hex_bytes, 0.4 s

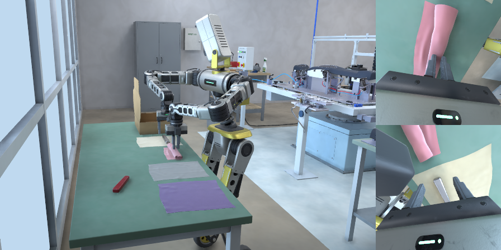R -113 503 1819, 0 100 0, -100 0 -9, 70. L -55 545 1676, 0 100 0, 96 0 26, 12. Base. Camera 580, 0 25 97, 100 -2 0

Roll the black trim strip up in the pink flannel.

8008008008008008005DE8837C17937EC7F47FFE3A800800800
